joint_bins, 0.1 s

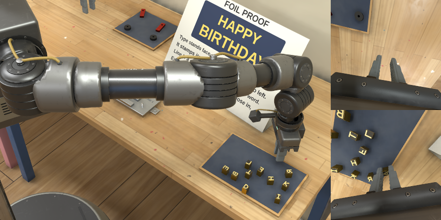R joints 92 29 -121 45 -69 22 134, 650 -432 46, 0 0 -100, 42 91 0, 15. L joints 113 55 -122 129 -72 3 -86, 403 361 119, 0 0 -100, -91 -41 0, 23. Torso joints 770. Base. Camera -10 -1035 1055, 32 63 -71, 89 -45 1

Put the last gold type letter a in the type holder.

133 133 132 145 126 121 128 0 128 128 128 128 128 128 128 53 128 128 128 128
